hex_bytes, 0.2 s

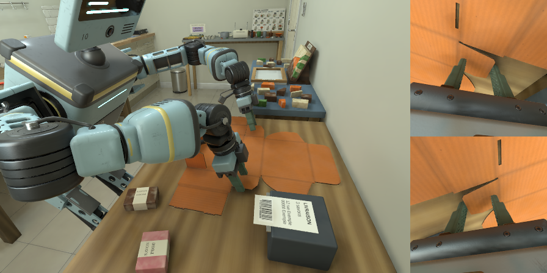R 78 412 460, 37 93 7, 28 -18 94, 46. L 166 413 768, 29 93 -25, 25 17 95, 46. Base. Camera 438, -3 51 86, 100 5 0

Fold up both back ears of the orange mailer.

7D18157847797858DB9807DB7E078788D79072097B800800800
